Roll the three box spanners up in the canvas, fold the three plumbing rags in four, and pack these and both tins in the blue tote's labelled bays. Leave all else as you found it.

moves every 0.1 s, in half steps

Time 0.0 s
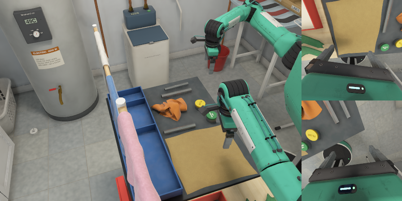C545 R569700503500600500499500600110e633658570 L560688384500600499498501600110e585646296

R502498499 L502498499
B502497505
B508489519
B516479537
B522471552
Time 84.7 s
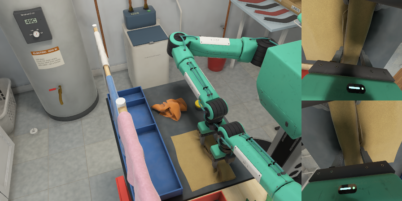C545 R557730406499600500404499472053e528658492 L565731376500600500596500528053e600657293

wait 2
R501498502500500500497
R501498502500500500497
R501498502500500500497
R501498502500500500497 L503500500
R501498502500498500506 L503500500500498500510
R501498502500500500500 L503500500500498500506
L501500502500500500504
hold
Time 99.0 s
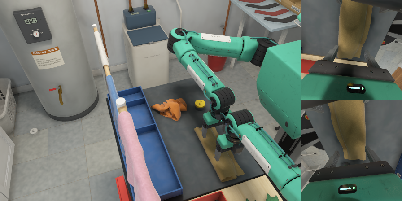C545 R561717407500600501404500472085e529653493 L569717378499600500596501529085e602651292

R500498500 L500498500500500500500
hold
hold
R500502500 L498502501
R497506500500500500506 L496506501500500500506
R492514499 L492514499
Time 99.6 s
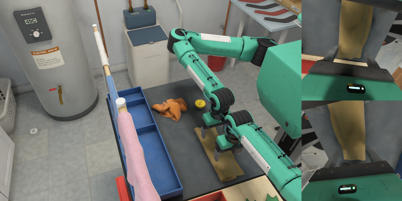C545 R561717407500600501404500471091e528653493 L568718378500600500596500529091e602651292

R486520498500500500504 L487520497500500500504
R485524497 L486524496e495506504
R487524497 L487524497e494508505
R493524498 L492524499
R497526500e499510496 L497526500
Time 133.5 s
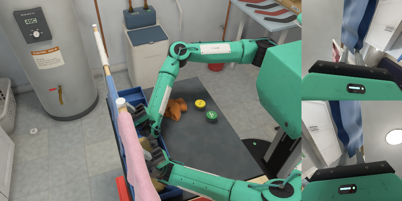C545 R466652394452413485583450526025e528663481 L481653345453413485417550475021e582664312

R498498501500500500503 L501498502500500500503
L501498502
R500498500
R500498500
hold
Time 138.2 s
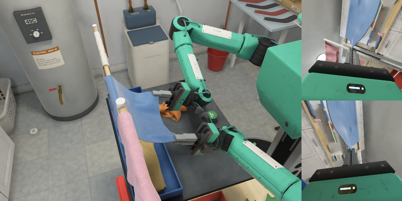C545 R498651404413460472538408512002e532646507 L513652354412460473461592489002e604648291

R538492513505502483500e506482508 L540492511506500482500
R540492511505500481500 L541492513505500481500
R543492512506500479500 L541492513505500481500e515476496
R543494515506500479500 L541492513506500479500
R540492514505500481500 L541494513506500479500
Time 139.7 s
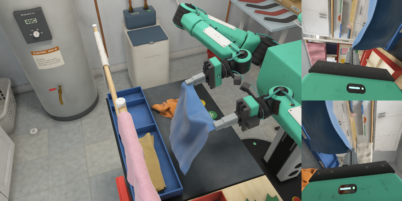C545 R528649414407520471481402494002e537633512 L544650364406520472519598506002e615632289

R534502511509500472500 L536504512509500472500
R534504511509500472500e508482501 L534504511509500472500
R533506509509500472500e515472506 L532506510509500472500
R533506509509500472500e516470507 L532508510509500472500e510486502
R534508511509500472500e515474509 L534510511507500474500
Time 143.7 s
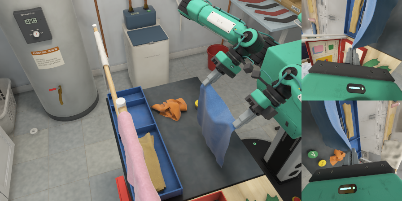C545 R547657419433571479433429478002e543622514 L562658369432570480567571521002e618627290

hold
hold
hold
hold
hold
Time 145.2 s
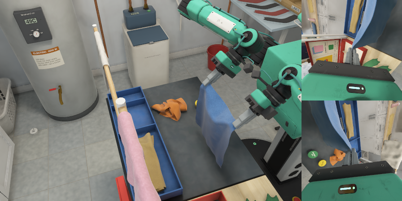C545 R547657419433571479433429478002e543622514 L562658369432570480567571521002e618627290

hold
hold
R504504502 L504504502
R504512502 L507512502
R508524501 L511524501
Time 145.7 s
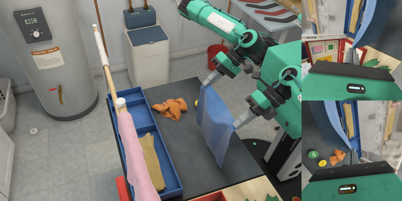C545 R547658420433571479433429478002e542622514 L563659369432570480567571521002e617627290

R510532502 L510534500
R502536499 L500536497
R489534496 L488532494
R477528493 L477528493
R468522492 L470522491
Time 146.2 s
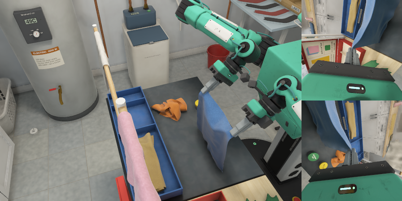C545 R545667419433571479433429478002e540627513 L561668368432570479567571521002e615633289

R468522492 L468520492
R471522493502500499500 L470520491
R471526493500500497500e494518502 L471524493502500499500
R472526491500500497500 L472526491502500496500
R474528493500500497500 L474528493
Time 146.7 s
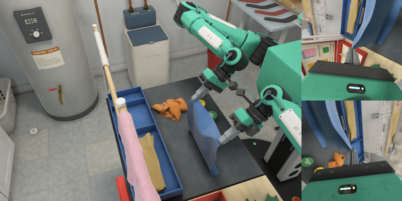C545 R537674416434572479431431478002e538632513 L552675366433572480569570522002e613639288

R474528493 L472526494
R472528491500500497500 L472526494500502497500e495518497
R472526491 L472526491e496514501
R474526493500500497500 L472526491502500499500
R474528493500500497500 L474526493502500499500
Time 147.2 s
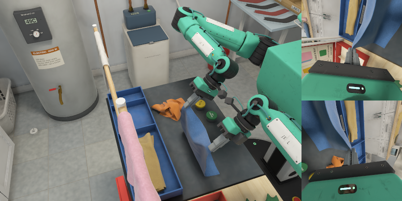C545 R529681414436574480430432478002e535638513 L544683363435573481570568522002e612643287

R474528493 L474526493502500496500
R472528491502500499500 L474528493
R474528493 L472528494
R474526493500500497500 L474526493500500500500
R474528493 L474526493500500497500
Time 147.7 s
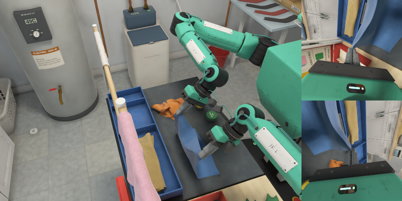C545 R521689411437575480428434477002e533644512 L537691361436575481571567522002e610648287

R474528493 L474528493
R474528493502500499500 L472528491
R475528492 L472526491502500499500
R475528492500500497500 L477528493
R482530494e496512495 L482530497
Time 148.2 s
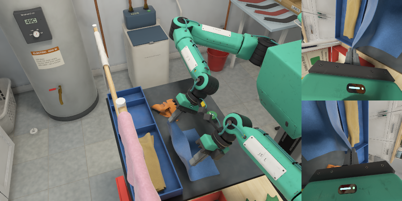C545 R513697409438576481427436477002e532649511 L529699359438576482573565523002e607653288

R504522502498500501500e499506498 L501522502
R528512509e498510504 L526514507498500501500
R538506513500500503500e498510504 L540506511498500504500
R540506514500500503500e500502500 L541504513
R540510514500500503500 L540508511500500503500
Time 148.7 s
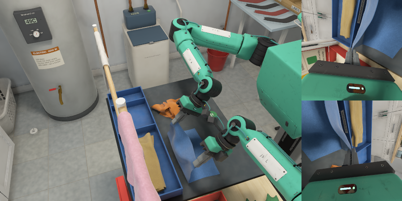C545 R519702411437575480428434477002e532650511 L534703360436575481571567522002e608655287

R538512513500500503500 L538512513
R537516511 L537518511e502502499
R536520510498500501500 L534522511498500501500e497506503
R534522511 L534522511
R534522511 L534524511
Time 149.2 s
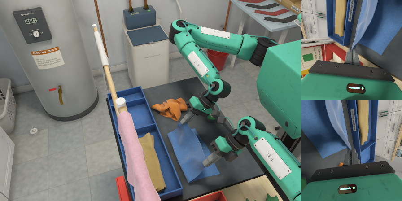C545 R528706414436574480430432478002e531652510 L544708363435573481570568522002e608657286

R533526509501500502500 L532526510500500500500
R530530509500500503500 L529528510500500503500
R525532508 L526532510
R523532510 L525534508
R522534508501500502500 L521534506498500501500
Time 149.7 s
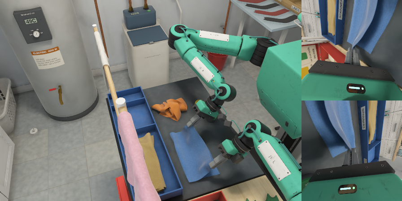C545 R535715416435573479430431478002e530658508 L551716366434572481569569521002e606663287

R521534506500500503500e496518488 L521534506
R519538505 L518536506
R518536506 L515536506e494522502
R512526506 L511528504e494516502
R508516504 L508516504e496508501
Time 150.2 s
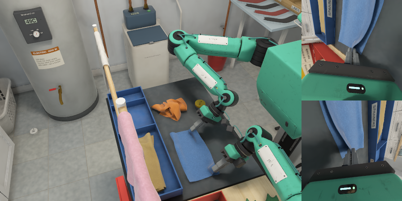C545 R540724417434572479431431478002e529663505 L555725367433572480569570521002e605669288

hold
R503502500 L503500500
hold
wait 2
R501498502 L501500502
R501498504
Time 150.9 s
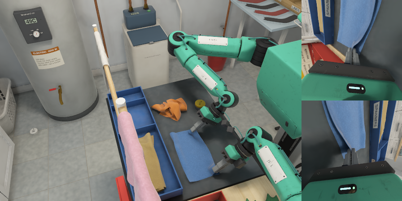C545 R540725417434572479431431478002e529664505 L555727367433572480569569521002e605669288

R501500507 L503500503
R500502510 L504502502
R500504513 L504502502
R500502513 L504502502
R502502512 L503502503
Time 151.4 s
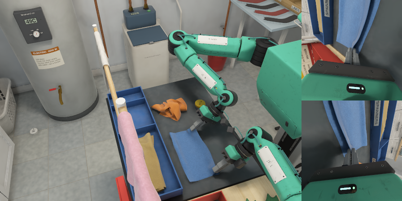C545 R540726420434572479431431478002e529664508 L556727367433572480569569521002e604670288

R500502510 L503502503
R501502507 L503502500
R501500504
R503500503 L503500500
hold
hold
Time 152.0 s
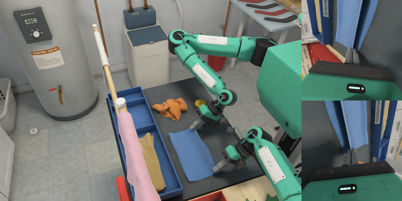C545 R540727421434572479431431478002e530665510 L556728367433572480569569521002e604670288

hold
R501498502
R501498502500500500510 L503498500500498500510
R501496502502500499506 L503496500500498500506
R504496502 L504496502502500499509
R507496502500500497505 L507496502502500496500
R513494503502500493508 L511494504502500493503
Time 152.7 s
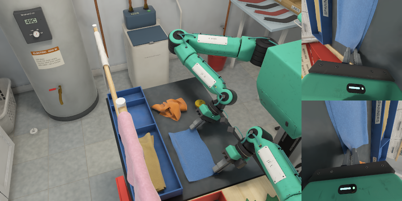C545 R540726421435573480430432478009e530664510 L557728367435573481570568522011e604670288

R518492506503500487500 L518492506503500487500
R523490507505500483500 L523490507505502483500
R528490509506500479500 L528490509506502479500
R528488509508500475505 L528488509507500477505
R521484506508500475500 L522484508507500477500
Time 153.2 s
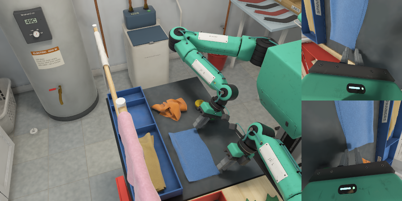C545 R546724423448584484420445475019e530662512 L563725369447583485580555524019e605667287

R514478504505500478503 L514480504508500478503
R507476502505500481500e506478513 L507476502505500481500
R504476502506500482504 L504474502505500483504
R503476500506500485500 L504476502505500483500
R503474500505502483503 L503474500505500483503
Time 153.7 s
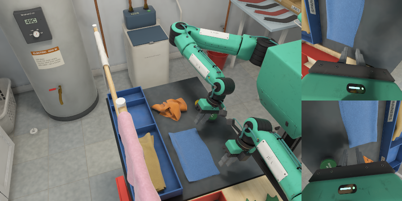C545 R548718424464592489412462472026e531657514 L564720370463592489588539527026e607662286

R504472502505502483500 L503474500505500483500e504480499
R504474502505500483500 L504474502505500483500e503482500
R503482500504500489500 L504480502504500489500e503488500
R500488500502500493500 L503488500502500493500
hold
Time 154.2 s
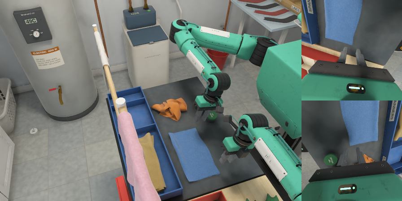C545 R548713424475597492408474471029e532654516 L565714370474596493592527528029e608658286

R501496502 L501496502
hold
hold
R503500500499506498500 L497498503500504500500
R501498502500512497503 L490498503500508497503
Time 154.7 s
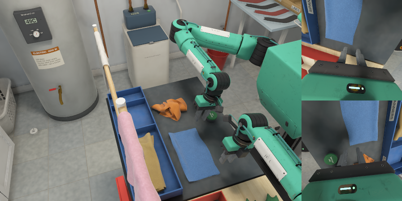C545 R548713424476597492407475473029e532654516 L564714370475596493592526528029e608658286

R500498503499522496500 L481496505499516493500
R500498503498530494500 L472496507499522493500
R500498503498534491500 L469494507499524493500
R500496503498536491500 L469494507498522491500
R500496503498536491500e500496500 L468494508500522490500
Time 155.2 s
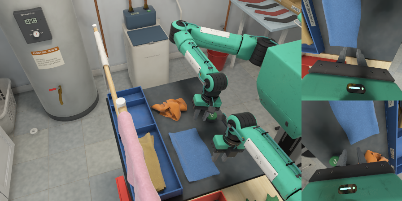C545 R547712424481598497402481499032e532655515 L557713371481598497598519510032e605658289

R500498503498536491503 L468494508501524492503
R500496503498536491500 L468494508499524493500
R500496503498536491500 L469494507499524493504
R500498503497536490500 L468494508498524491500
R500498500497536490500 L469494507498524491505
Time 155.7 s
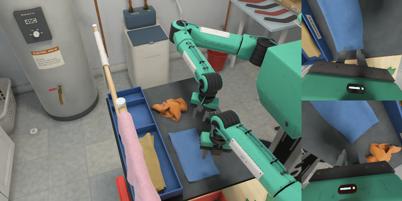C545 R547712425489599500406490532035e532655515 L548712373489599500599511488036e599658293

R500498500498536491500 L468494508499524493500e478494520
R500498500498536491503 L469494507501524492500
R500500500498536491500 L471494508501524492500
R500500500498536491500 L472496513499526493500
R500500500498532494500 L471496518498528494500
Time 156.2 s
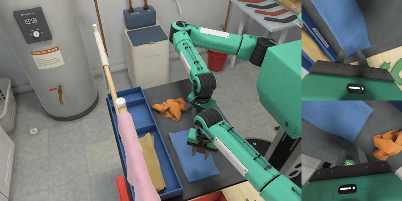C545 R546712425498600501421498562038e532656516 L539711375497600501594503465037e593658299

R499500498497528497500 L470498524499530496500
R499500498499526498500 L471500531499532498500
R496500498500524500500e500494497 L472502535498536501500
R496502498500522500500 L473502540500538503500
R497502497500520500500 L474502541501536502500
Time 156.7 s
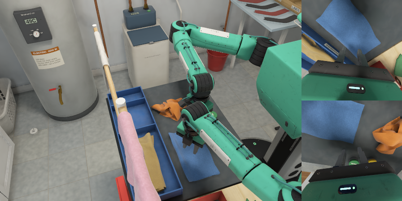C545 R545713424500600500438500579038e532656516 L531712384500600500578500438037e585659308

R497504497500522500500 L475502543500536500500
R496504495501522502500 L475504543500538500500e471504541
R496504495500522500500 L475504543500538503500e473502543
R499504496500522500500 L474504541500536503500e476504540
R499504496500522500500 L477504542501536502500e474508544
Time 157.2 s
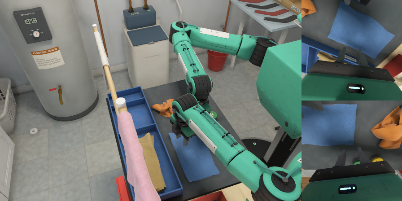C545 R544714423500600500456500590038e532656515 L524713395500600500552500415037e577660319

R499504496500522500500 L477504542500536500500e475504546
R497506497500520500500 L478508543500532500500
R497508497501516502500 L479510548501526502500
R499514496 L480518552501514502500
R502522496 L481526553
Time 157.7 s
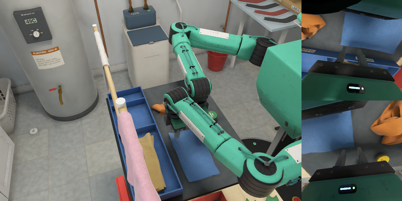C545 R543717422500600501470499595038e531657514 L517716408500600501529501404037e571662332

R502536499498500501500 L487542544
R502546499 L493550529
R503540497 L499542511
R503526497 L503528503
L502512499
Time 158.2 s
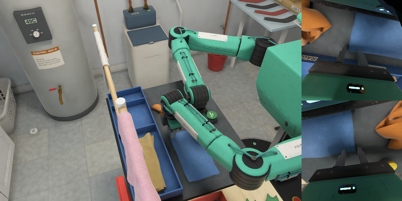C545 R543726422500600500470500595038e531663513 L515726414500600501529500404037e569668338

R502502499
hold
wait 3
L503498497
R503498497
L503498497
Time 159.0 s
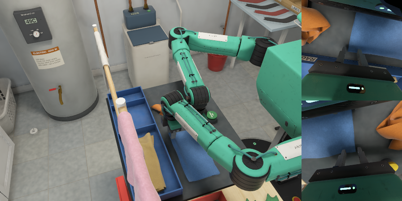C545 R543727422500600500470500595038e531663513 L515728414500600501529501404037e569668338

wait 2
L502498499
hold
L502500499
R502502499 L503504500
R502504499 L504506499
R502506499 L504508499e498500501
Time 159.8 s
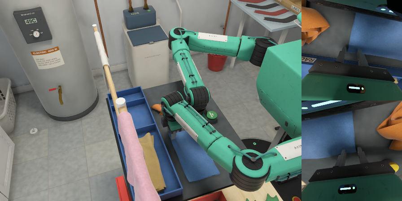C545 R543728422500600500470500595038e530663513 L515729414500600501529501404037e569669338

R503506500 L504508499
R503506500 L503506500
R503504500 L503504500
L503502500
hold
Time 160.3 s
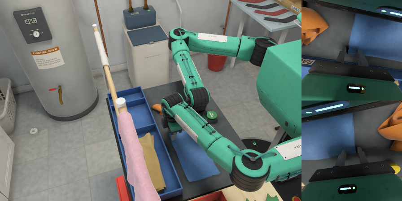C545 R543729422500600500470500595038e530664513 L515731414500600501529501404037e569669338

hold
hold
R502502499 L502500499
R502506499 L502506499
R502508499 L502508499
R502506499 L502506499
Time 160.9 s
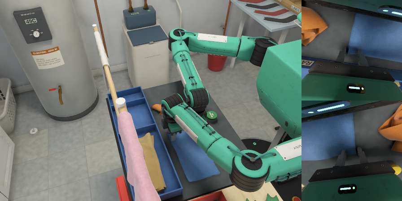C545 R543730422500600500470500595038e530665513 L515732414500600501529501404037e569670338

L502504499
hold
R502504499502500499496 L503504497500500500497
R503504497
R503504495501500502493 L503504495500500500494
